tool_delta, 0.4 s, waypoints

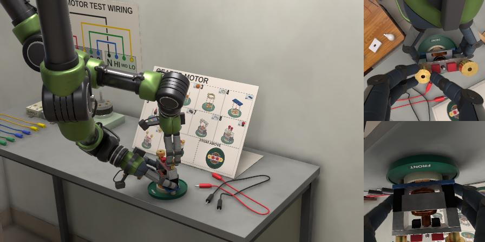R -78 809 1485, 73 59 34, -43 0 90, 83, tips 0 -51 145, 12 49 146, -12 50 146. L -56 735 1457, 0 100 -2, -21 2 98, 16, tips 0 17 145, 12 -16 146, -12 -16 146. Base. Camera 855, -1 39 92, 100 4 0

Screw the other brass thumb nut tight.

R500500499500500501486t500531497i500475498m500474499 L497500500499501626485t500490496i500507498m500507498 B500500500
